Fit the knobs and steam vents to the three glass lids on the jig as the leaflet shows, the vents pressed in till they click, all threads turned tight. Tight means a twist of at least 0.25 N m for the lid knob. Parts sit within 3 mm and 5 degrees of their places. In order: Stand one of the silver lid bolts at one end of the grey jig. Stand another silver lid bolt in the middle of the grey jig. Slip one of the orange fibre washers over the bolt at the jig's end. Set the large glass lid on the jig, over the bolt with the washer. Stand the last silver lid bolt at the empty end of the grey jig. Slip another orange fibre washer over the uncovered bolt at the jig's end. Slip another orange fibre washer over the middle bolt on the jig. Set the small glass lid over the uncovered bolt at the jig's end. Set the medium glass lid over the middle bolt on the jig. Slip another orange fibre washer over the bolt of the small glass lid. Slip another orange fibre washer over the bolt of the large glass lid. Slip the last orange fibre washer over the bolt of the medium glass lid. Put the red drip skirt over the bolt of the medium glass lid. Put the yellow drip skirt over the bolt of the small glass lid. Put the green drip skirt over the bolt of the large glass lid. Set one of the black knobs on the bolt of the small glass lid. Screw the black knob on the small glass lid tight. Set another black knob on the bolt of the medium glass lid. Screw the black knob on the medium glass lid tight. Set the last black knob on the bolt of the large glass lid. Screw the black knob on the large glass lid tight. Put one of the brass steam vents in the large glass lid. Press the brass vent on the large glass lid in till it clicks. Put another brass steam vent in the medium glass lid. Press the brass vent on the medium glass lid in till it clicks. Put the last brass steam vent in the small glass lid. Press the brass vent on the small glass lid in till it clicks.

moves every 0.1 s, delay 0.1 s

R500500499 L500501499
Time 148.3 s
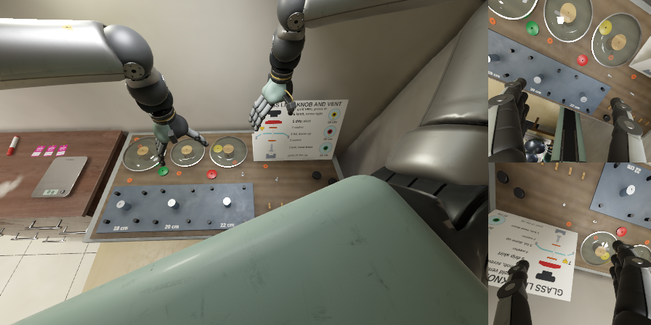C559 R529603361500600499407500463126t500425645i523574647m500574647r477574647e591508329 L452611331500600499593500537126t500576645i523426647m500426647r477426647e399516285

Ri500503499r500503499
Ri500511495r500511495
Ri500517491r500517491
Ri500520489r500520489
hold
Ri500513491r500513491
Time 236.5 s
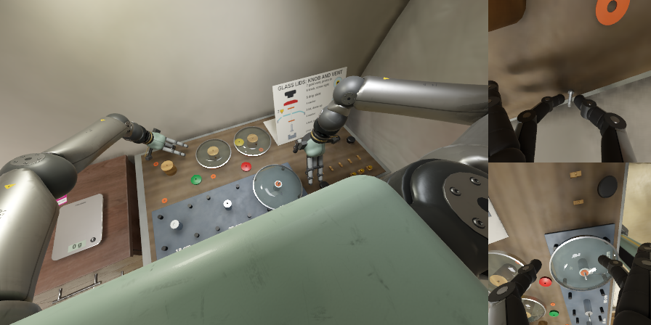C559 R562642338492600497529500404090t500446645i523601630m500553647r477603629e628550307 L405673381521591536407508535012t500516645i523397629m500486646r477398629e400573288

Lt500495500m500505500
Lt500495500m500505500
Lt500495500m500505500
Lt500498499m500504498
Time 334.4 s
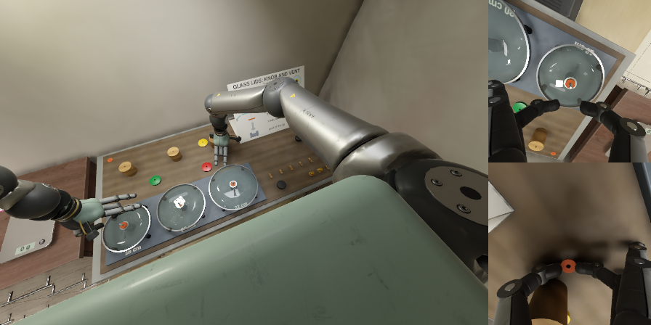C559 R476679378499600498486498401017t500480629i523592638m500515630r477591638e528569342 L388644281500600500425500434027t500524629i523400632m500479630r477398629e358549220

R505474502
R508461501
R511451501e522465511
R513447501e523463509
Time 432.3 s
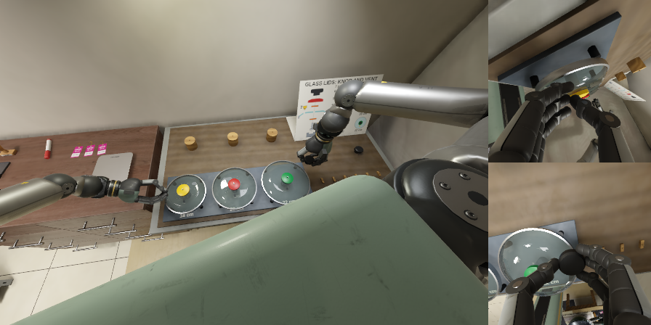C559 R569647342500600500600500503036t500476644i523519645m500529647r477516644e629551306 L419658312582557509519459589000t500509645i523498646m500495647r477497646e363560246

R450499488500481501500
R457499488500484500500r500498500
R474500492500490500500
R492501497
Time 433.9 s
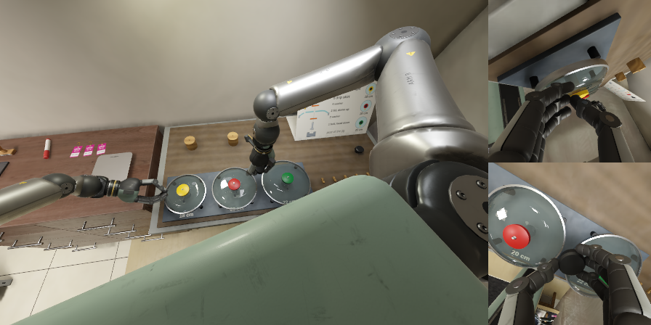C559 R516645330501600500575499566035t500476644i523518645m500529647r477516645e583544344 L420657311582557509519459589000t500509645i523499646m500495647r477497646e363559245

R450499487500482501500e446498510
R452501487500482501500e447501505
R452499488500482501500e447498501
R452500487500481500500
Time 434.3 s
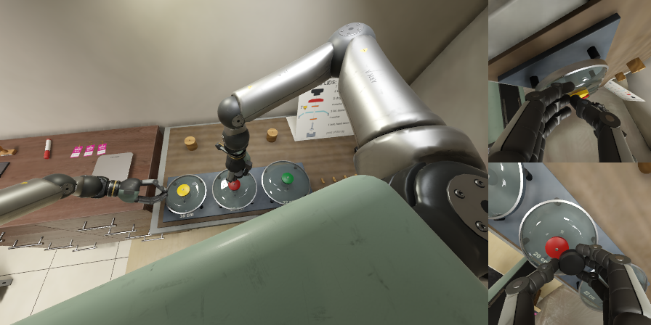C559 R494646325500600500554500584035t500476644i523518645m500529647r477516645e559545348 L420658311582557509519459589000t500509645i523498646m500495647r477497646e363560246

R452499487500481500500
R453500487500482501500
R455501488500485501500
R457501489500488500500
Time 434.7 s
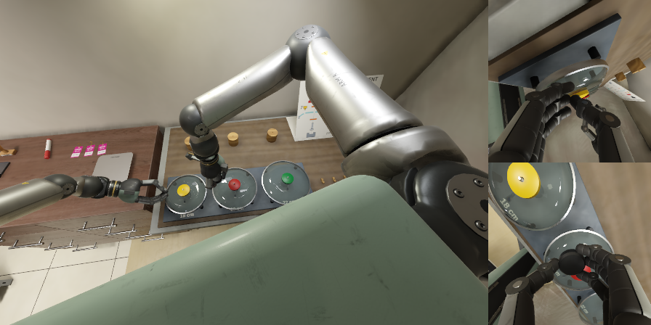C559 R473646320500600500529500596035t500476644i523518645m500529647r477516645e537545347 L420659311582557509519459589000t500509645i523498646m500495647r477497646e364560246

R457501489500489501500e457493484
R457501489500489501500e457486481
R459502489501489501500
R462504490501490501500m500477493r500497499
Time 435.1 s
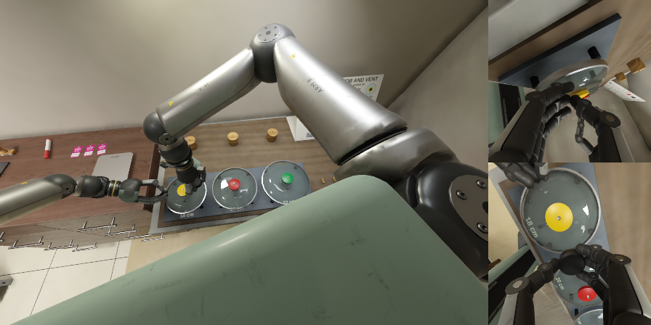C559 R453646316500600500512500599035t500476644i523518645m500529647r477516645e517542340 L420658311582557509519459589000t500509645i523498646m500495647r477497646e363560246

R478508494500494500500
R493509498
R501507500
hold
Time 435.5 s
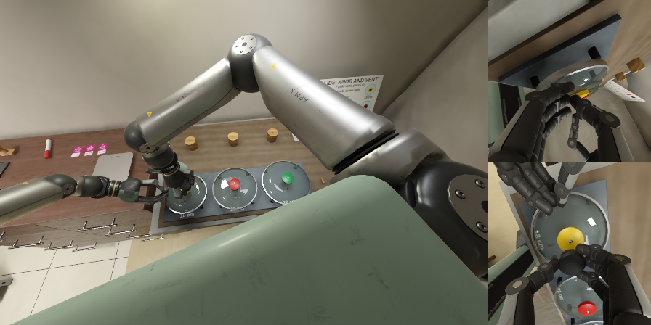C559 R445649314501600500504500600035t500476644i523518645m500529647r477516645e507544334 L420659311582557509519459589000t500509645i523498646m500495647r477497646e364560246

hold
hold
hold
hold
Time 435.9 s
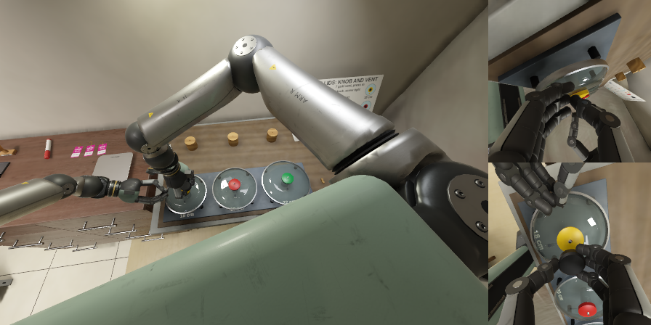C559 R445650314500600500504500600035t500476644i523518645m500529647r477516645e507544335 L420659311582557509519459589000t500509645i523498646m500495647r477497646e364560246

hold
R502500500 L502500500
hold
L502500500
R502501499
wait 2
L501504499
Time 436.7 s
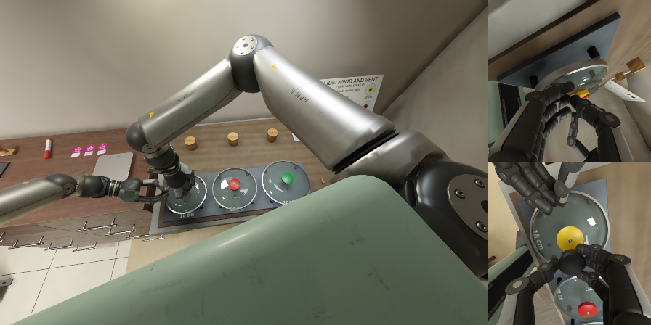C559 R445650314500600500504500600035t500476644i523518645m500529647r477516645e507544335 L420659312582557509519459589000t500509645i523498646m500495647r477497646e364560246

L501507499
L501508499
L502508500
L502506500
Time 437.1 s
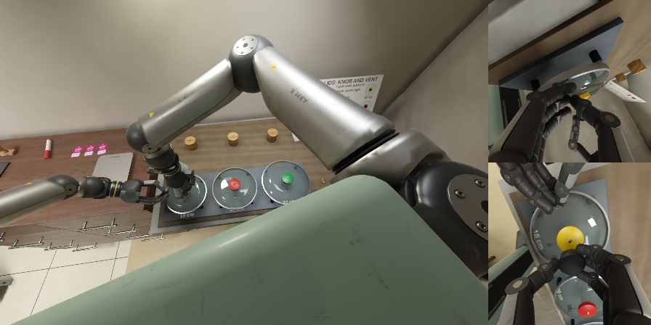C559 R445650314500600500504500600035t500476644i523518645m500529647r477516645e507544335 L420661312582557509519459589000t500509645i523502644m500495647r477497646e364561247

L503504499m500502499
Lm500502499
hold
L503503499m500501500
hold
Lt500497499
hold
Rt500518495r500496499 Lt500498499
L503503500
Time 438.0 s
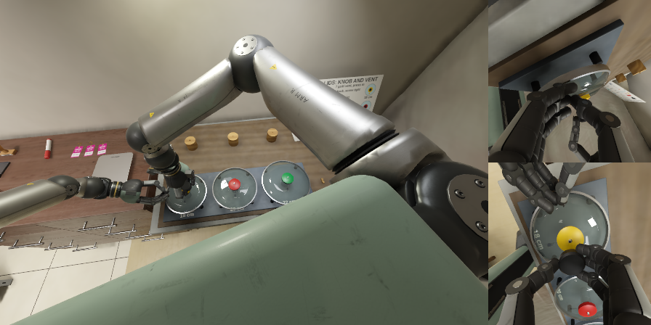C559 R445650314500600500504500600035t500476644i523518645m500529647r477516645e507544335 L420661312582557510518459589000t500510645i523502644m500496646r477497646e364562247

L503503502t500498498m500500499
L503503503
L503503503m500501500
L503503503m500501500
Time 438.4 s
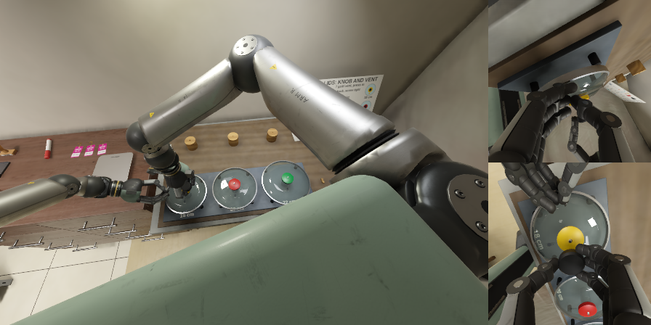C559 R445650314500600500504500600036t500476645i523518645m500529647r477516645e507544335 L420661313582557509519459589000t500510644i523502644m500495646r477497646e364562248

L503503503
L503503503
L503503503
L503503503t500498499
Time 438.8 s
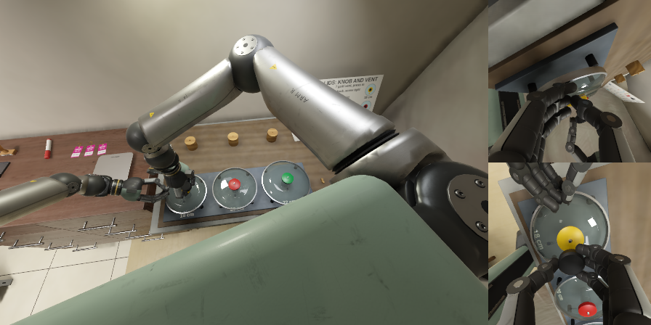C559 R445650314500600500504500600036t500476645i523518645m500529647r477516645e507544335 L419661314582557509519459589000t500510644i523502644m500495646r477497646e365562249

L503504503m500500501
L503503503
L503503502t500498499
L503504503
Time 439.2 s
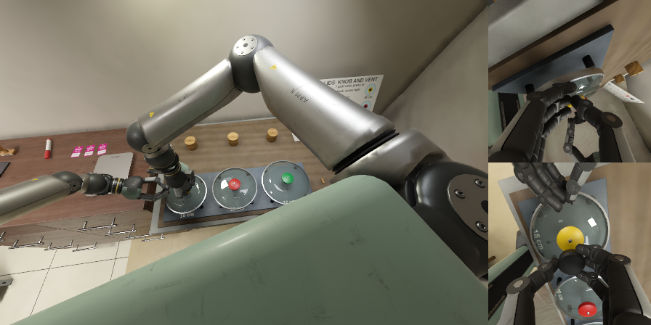C559 R445650314500600500504500600036t500476645i523518645m500529647r477516645e507544335 L419661315582557509519459589000t500510644i523501644m500496646r477497646e365563250

L503504503
L503504502t500498499
L503504502m500499501
hold
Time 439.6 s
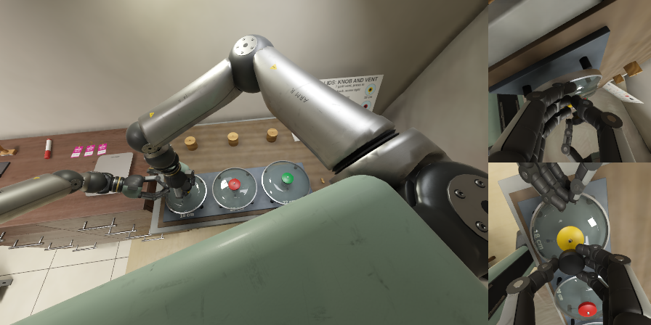C559 R445650314500600500504500600036t500476645i523518645m500529647r477516645e507544335 L419661317582557509519459589000t500510644i523501645m500496646r477497646e366563251

Lt500498499
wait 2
R498501500
R494502501
R490503501
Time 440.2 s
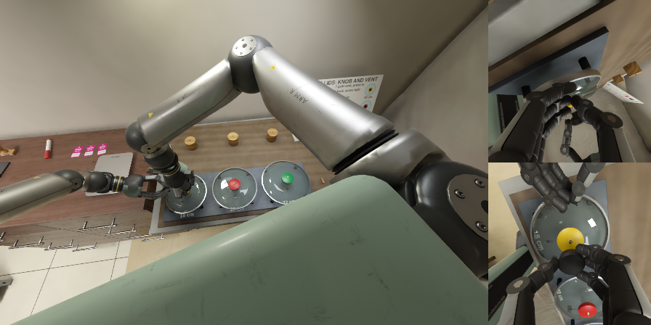C559 R444650314500600500504500600036t500476645i523518645m500529647r477516645e507544335 L419661317582557509519459589000t500511644i523501645m500496645r477497646e366563251

R489503501 Lt500499499m500498501
R492504500
R495505500
R498505500
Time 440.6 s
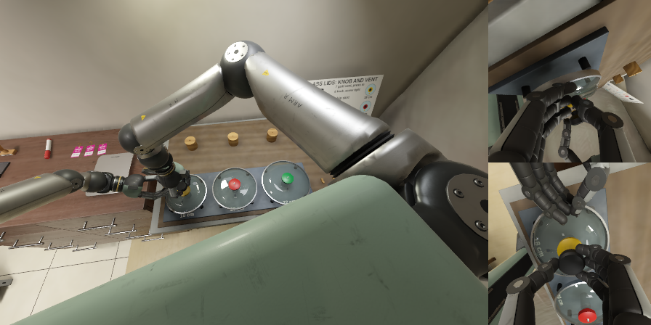C559 R440651315500600500504500600036t500476645i523518645m500529647r477516645e503545332 L420661317582557509519459589000t500511644i523501645m500496645r477497646e366563251

R500504500 L503503499
Rt500519493i500494498m500477492
R502502500 L503504499
hold
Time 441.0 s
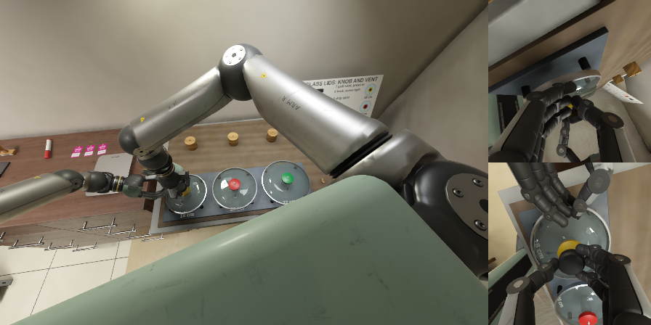C559 R439652315500600500504500600035t500476645i523518645m500529647r477515645e502546332 L420661317582557509518459589000t500511644i523501644m500496645r477497646e366563251

Lt500498500
hold
hold
R501502500500522500500 Lt500498499m500499501
R500502501500544500500
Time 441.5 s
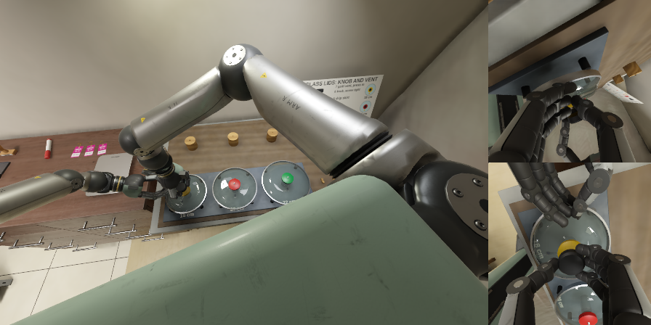C558 R439652315500600500508500600035t500476645i523518645m500528646r477515645e502546332 L420661317582557510519459589000t500511644i523501644m500496645r477497646e366563252

R500502501500551500500
R501502501500552500500e502510501
R501502501500553501500e500505501
R500502502500553500500e499500499
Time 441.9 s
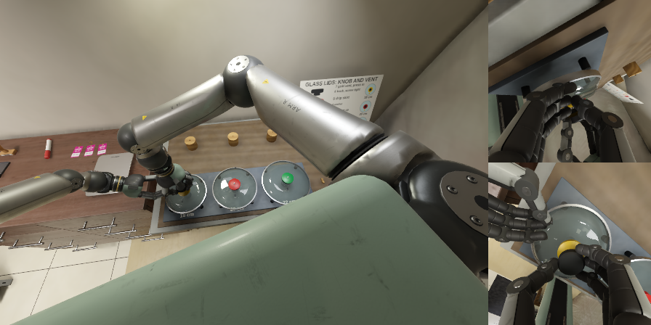C559 R438652315500600500574500567035t500475645i523518645m500528646r477515645e503552333 L420661317582557510519459589000t500511644i523501644m500496645r477497646e366563251

R501502502500553500500e498501499
R501502502500553500500e499501500 Lm500498501
R501502502500553500500e498500499
R502502501500552500500e498498499 L503504498
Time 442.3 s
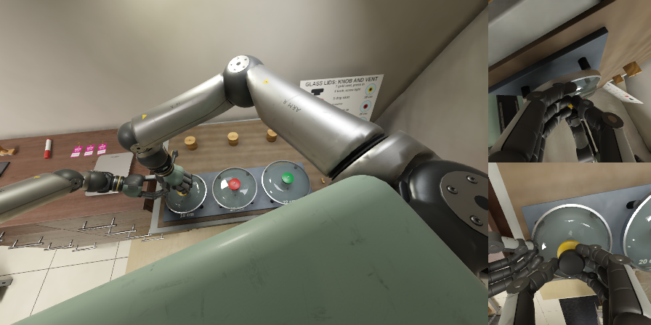C559 R438651316500600500600500495035t500476645i523518645m500528646r477515644e503551333 L420661317582557510519459589000t500511644i523502644m500497645r477497646e366562251

R502502502500553500500 L503504499
R502502501500551500500e500502500 L503505498
R502502502500551500500e499498500
R503502502501552500500e499499500
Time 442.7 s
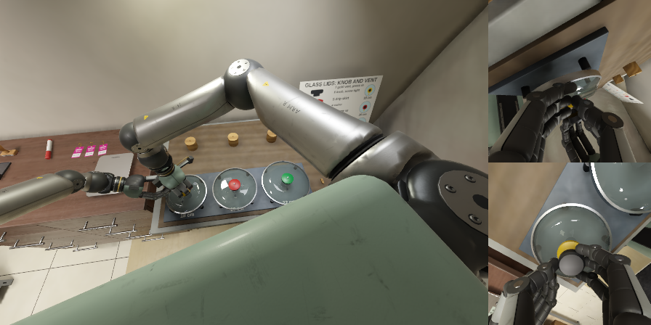C558 R438653316500600500567500426035t500476645i523518645m500529646r477515644e504553333 L420662317582557510519459589000t500511644i523501644m500497645r477497646e366564252

R503501501500552500500e501499501
R503502501500552501500e502502502 L503504499
R503502501500552500500e501498500
R503501501500552500500e499499500
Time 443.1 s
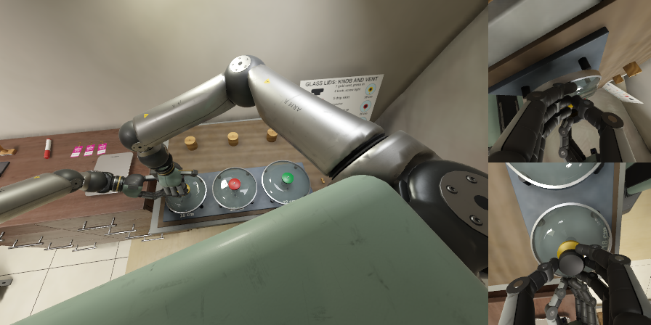C559 R439652316500600500495500400035t500476645i523518644m500529646r477515644e504552333 L420661317582557510518459589000t500511644i523502644m500497645r477497646e366563251

R503502501500552500500e499498500
R504501500500552500500e501499501
R504502500500552500500e501501501
R503501500500552500500e501501501
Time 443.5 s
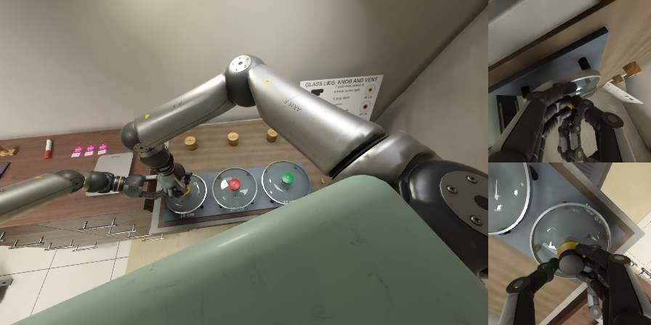C558 R439652316500600500426500432035t500476645i523518644m500529646r477515645e504551333 L420661317582557510519459589000t500511644i523502644m500497645r477497646e366563252

R503501500500552500500e499500500
R503501499500552500500e499499500
R503502499500552500500e499500500
R502501499500552500500e497498499 L502505498
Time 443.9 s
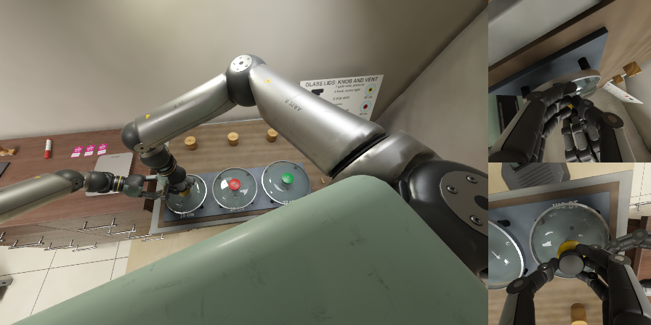C559 R440652316500600500400500504035t500476645i523518644m500529646r477515645e505551333 L420661317582557510519459589000t500511644i523502644m500497645r477497646e366563251

R502501499500552500500i500495499m500478493 Lm500497502
R502502499500548500500 L503504498t500499499
R502502500500531500500
hold
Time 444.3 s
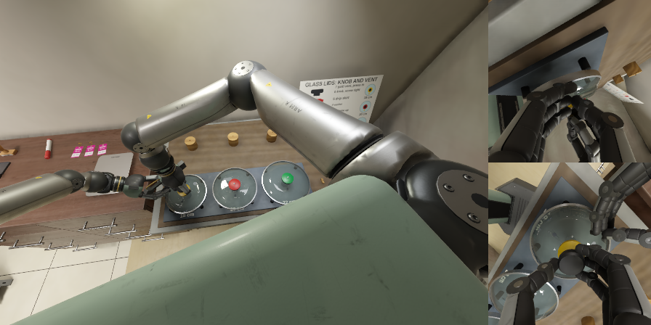C559 R440653315500600500427500569035t500476645i523518644m500529646r477515645e505555334 L420662317582557510518458589000t500511644i523502644m500497645r477497646e366563252

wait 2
R502500500 L502505498
R502499500
R502498500
hold
R501498500
L502504498
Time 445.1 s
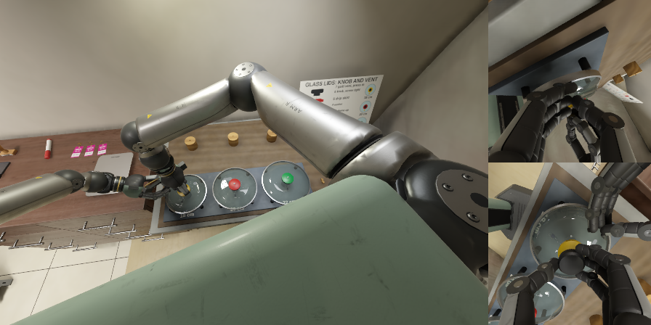C559 R440653315500600500430500572036t500476645i523518645m500529646r477515645e506556334 L420662317582557510519458589000t500512644i523502644m500497645r477497646e366563251

hold
hold
R502499500
R502501500
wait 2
Rt500515495i500496499m500483496r500498499
Rt500505499i500499500m500494499r500499500
R502501500500499500500t500499500i500501500m500501500r500501500
R502501500500498500500e499495500
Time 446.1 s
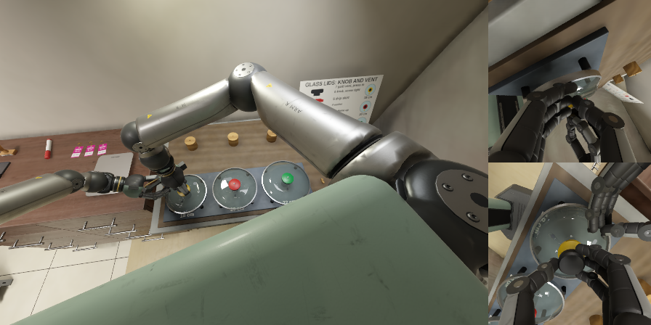C559 R440653315500600500430500572037t500475645i523518645m500529646r477515645e506556334 L420662317582557510519458589000t500512644i523502644m500497645r477497646e366563251

R501501500500496500500t500499500i500501500r500501500 Lt500498500
R501501500501490499500t500499500i500501500m500501500r500502500
R502501501501474500500t500497500i500503500m500502500r500504500
R502501501500457500500t500493500i500510501m500507500r500512501
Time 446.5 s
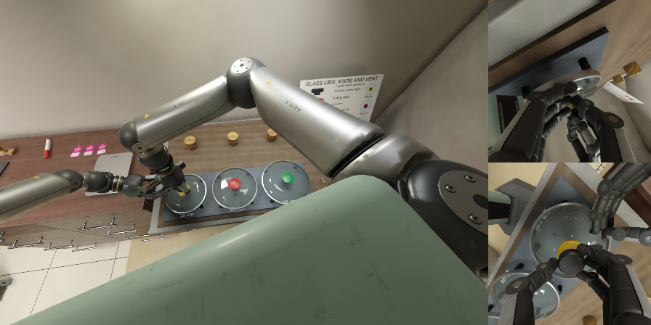C559 R440652315500600501422500562040t500473645i523520645m500531646r477517645e505553333 L420661317582557510519458589000t500512644i523502644m500497645r477497646e366563251

R502501501500449500500t500492499i500512501m500506500r500513501e495483499
R500500501500448500500t500494499i500512501m500504500r500511501
R500500501500448500500t500498500i500506501m500501500
R500500500500447500500i500501501m500498500r500503501
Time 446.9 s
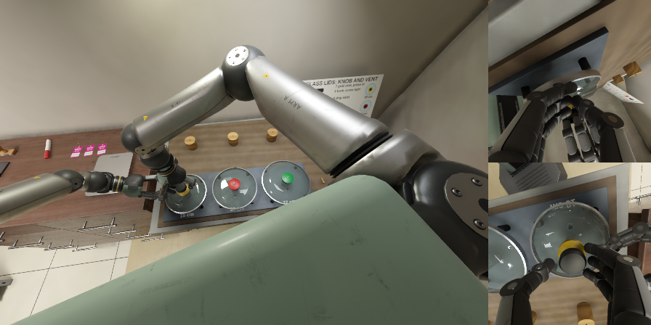C559 R440652316500600500400500493052t500466645i523532646m500536646r477529646e504547333 L420661317582557510519458589000t500512644i523502644m500497645r477497646e366563251

R500500501500447500500e493480493
R500501501500448500500m500497500
R500501500500448500500m500497500e495488495
R500500500501447500500m500497500e498495498
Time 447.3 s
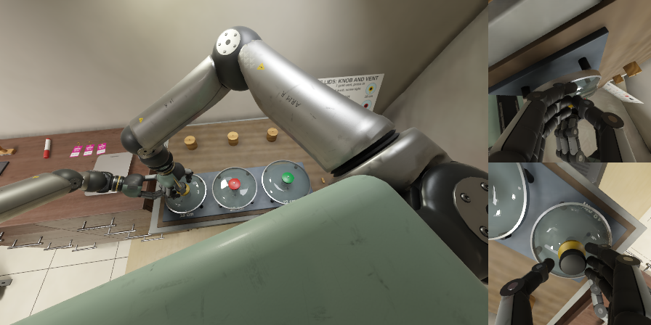C559 R439652316500600500435500424050t500467645i523532647m500534646r477531647e501539330 L420661317582557510519458589000t500512644i523502644m500497645r477497646e366563251

R500501500501448500500e499499499
R500501499500448500500m500498500e500501500
R499500500500448500500e499501500
R500501500501448500500e498501499
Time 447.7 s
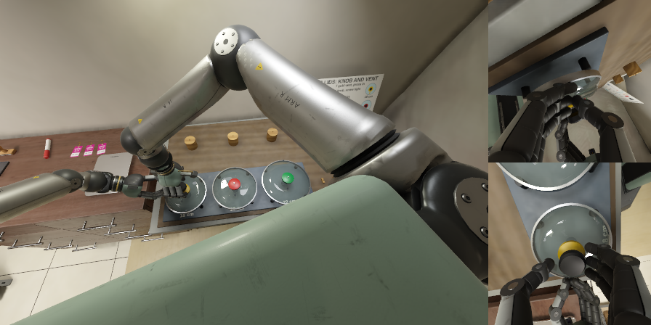C559 R439652316500600500508500400048t500467645i523532647m500532646r477531647e500539329 L420661317582557510518458589000t500512644i523502644m500497645r477497646e366563251

R500501499501448500500e498499498
R500501498500448500500e498500498 L503505498
R500500498500448500500e499500499
R501500499500448500500e501501501
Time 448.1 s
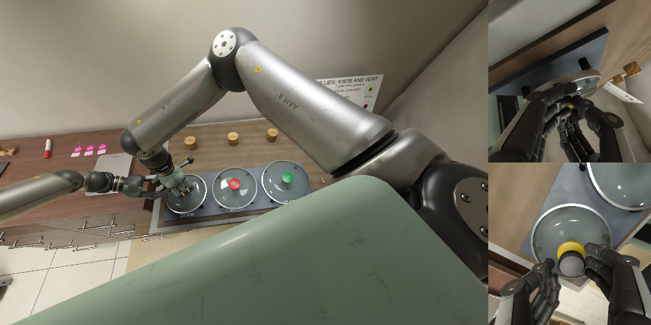C559 R438652316500600500577500436048t500467645i523532647m500532647r477531647e499539329 L420662317582557510518458589000t500512644i523502644m500497645r477497646e366563251

R501501499501448500500e499499499 L502504498
R501500498501448500500e499498499
R501500498500448500500e500499500
R502501498500448500500e500500500
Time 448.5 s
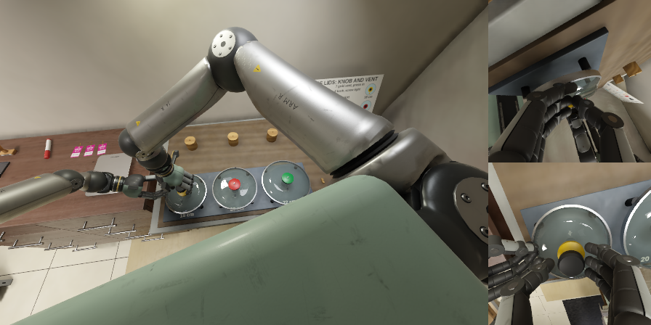C559 R438652315500600500600500508048t500467645i523532647m500532647r477531647e499539329 L420661317582557510519458589000t500512644i523502644m500497645r477497646e366563251

R502501499500448500500e500500500
R503501499500448500500e500501500
R503500499500447500500e501496500
R503500499501448500500t500502500i500498500m500498500r500498500e500499500
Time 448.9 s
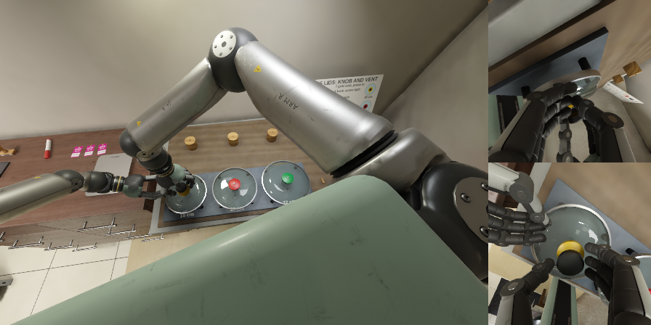C559 R439652315500600500564500577048t500467645i523532647m500532647r477531647e499539329 L420661317582557510519458589000t500512644i523502644m500497645r477497646e366563251

R502501499501448500500t500506500i500494500m500495500r500495500
R502501500500451500500t500509500i500491500m500492500r500491500
R502501500500469500500t500506500i500493500m500490500r500495500
R501500499500490500500t500506500i500495500m500501500r500495500
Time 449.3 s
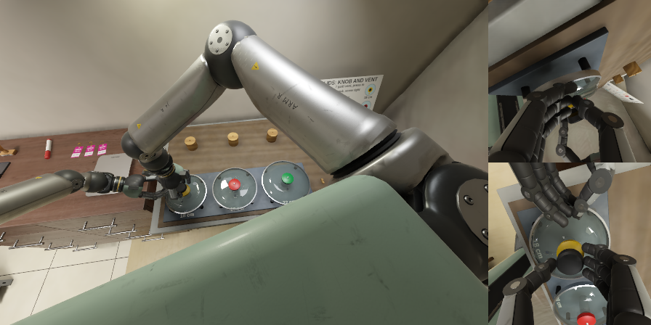C559 R439653315500600501497499600039t500472645i523526647m500528647r477526647e498537328 L420662317582557510519458589000t500512644i523502644m500497645r477497646e366563251

Rt500502500i500499500m500499500r500499500
Rt500511497i500496499m500494498r500495499
Rt500518493i500492497m500487496r500492497
Rt500524490i500489496m500484495r500489496
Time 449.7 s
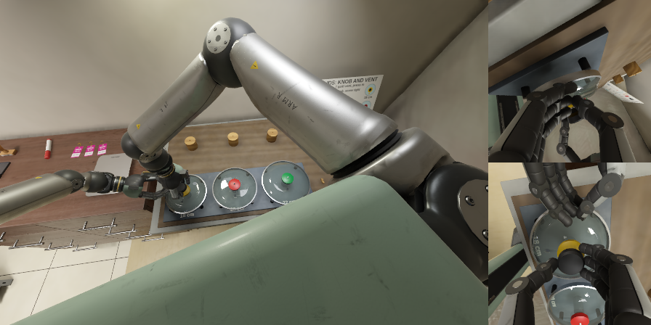C559 R439653315500600500494500600037t500474645i523522646m500529647r477522646e498536327 L420662317582557510519458589000t500512644i523502644m500497645r477497646e366563251

Rt500521491m500482495
Rt500519493i500491498r500495499
R500500500t500514496i500493498m500483496r500500501
hold
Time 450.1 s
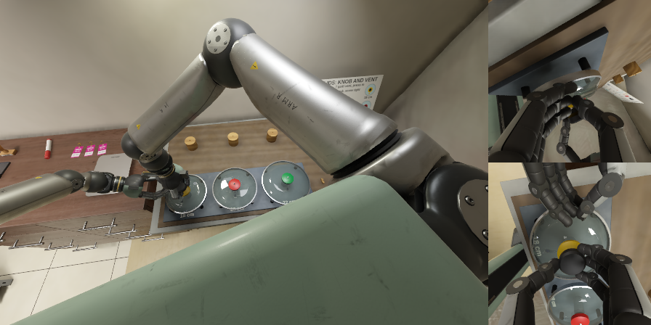C559 R439653315500600500494500600036t500477644i523521646m500530647r477515644e498536327 L420662317582557510519458589000t500512644i523502644m500497645r477497646e366563251

hold
hold
R501500500500502501500
R501500500500506501500
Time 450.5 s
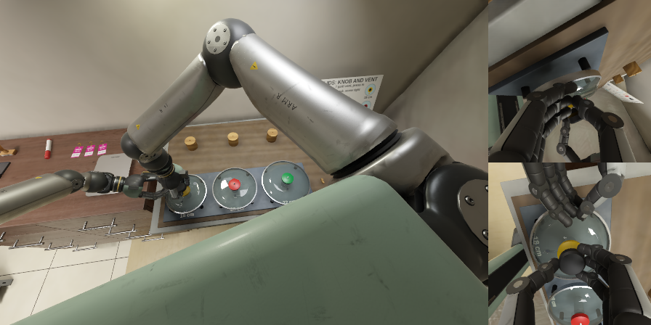C559 R439653315501600500494500600036t500476644i523521646m500530647r477516645e498536327 L420662317582557510519458589000t500512644i523502644m500497645r477497646e366563251

R501501500500513500500
R500501500500529500500t500516495m500483496r500498499
R500500500500545500500t500518494i500492498m500481496r500497499
R500501501500553500500t500517494m500482495r500498499
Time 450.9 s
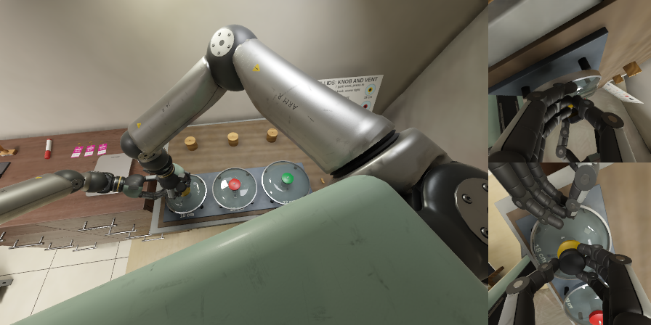C559 R439653315500600500526500596036t500476644i523521646m500530647r477515645e499538328 L420662317582557510519458589000t500512644i523502644m500497645r477497646e366563252

R500501501500555501500t500514495i500494498m500483496r500499500 L503505498
R500501501500555501500
R500501502500554500500 Lm500497502
R500501502500555500500 L503504498
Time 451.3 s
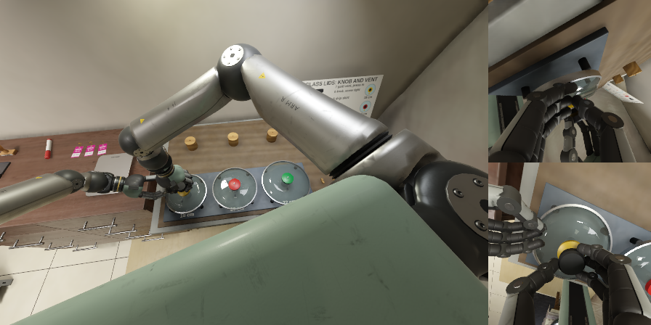C559 R438653315500600500588500547036t500476644i523520646m500529647r477515645e502546331 L420662317582557510519458589000t500512644i523502644m500497645r477497646e366563252

R501501502500555500500t500516494i500493498
R501501502500555501500t500518494i500492498m500481495r500498499e502506502
R501501502500554501500t500520492i500491497m500480494r500496498e500500501
R502501501500555500500t500521492i500490497e499500500
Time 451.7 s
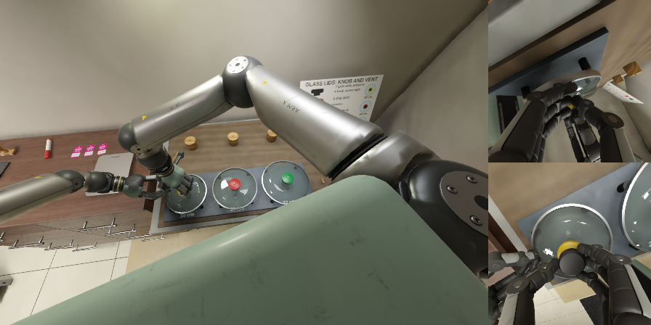C559 R438653316500600500594500466036t500476644i523520646m500530647r477515644e503552332 L420662317582557510519458589000t500512644i523502644m500497645r477497646e366563251

R502501502500554500500e499499500
R502500502500554501500r500497499e502501502
R502500501500555501500e502502502
R503501501500554500500e502502501
